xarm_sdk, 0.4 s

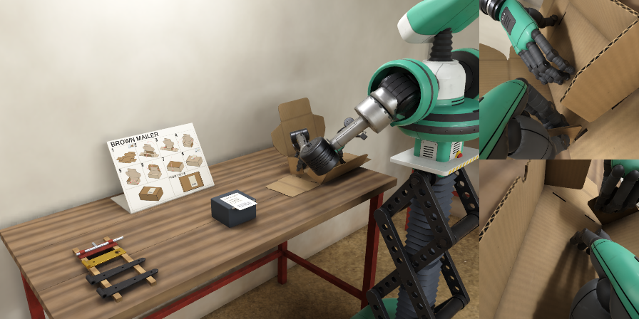R 468 -93 846, 1 3 -100, 13 99 3, 96, tips 14 -37 105, 21 130 107, 4 131 108, -13 131 104, -31 125 83. L 501 85 894, 42 4 -91, -10 100 0, 0, tips 12 -37 124, 20 -49 125, 5 -51 124, -13 -51 121, -29 -50 109. Base. Camera -637 1364 1559, 72 -60 -34, -64 -76 -3
right.set_servo_cartesian([468.2, -93.2, 846.2, 178.4, 0.5, 172.5])
right.set_gripper_position(850)
right.move_thumb(14.5, -37.4, 104.5)
right.move_index(20.7, 129.8, 106.9)
right.move_middle(3.7, 131.1, 107.7)
right.move_ring(-12.7, 130.9, 104.3)
right.move_little(-31.0, 125.0, 83.2)
left.set_servo_cartesian([501.1, 84.9, 894.5, -179.9, 24.7, -174.5])
left.set_gripper_position(0)
left.move_thumb(12.0, -37.2, 123.8)
left.move_index(20.2, -49.4, 125.2)
left.move_middle(4.6, -50.7, 124.4)
left.move_ring(-12.9, -50.6, 120.6)
left.move_little(-28.6, -50.3, 109.4)
base.move(0.0, 0.0, 0.0)

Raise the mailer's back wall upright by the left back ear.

right.set_servo_cartesian([467.3, -96.4, 827.9, 180.4, -0.5, 172.6])
right.move_thumb(10.5, -29.4, 110.6)
right.move_index(20.6, 129.7, 107.0)
right.move_middle(1.7, 110.2, 116.7)
right.move_ring(-12.6, 130.8, 104.3)
right.move_little(-31.1, 125.5, 83.7)
left.set_servo_cartesian([504.5, 86.0, 861.4, -180.3, 17.8, -174.5])
left.move_thumb(21.1, -52.8, 118.1)
left.move_index(20.2, -40.2, 121.3)
left.move_middle(3.7, -50.9, 125.0)
left.move_ring(-11.9, -47.0, 120.0)
left.move_little(-29.3, -48.3, 108.7)
base.move(0.1, -0.2, 0.0)
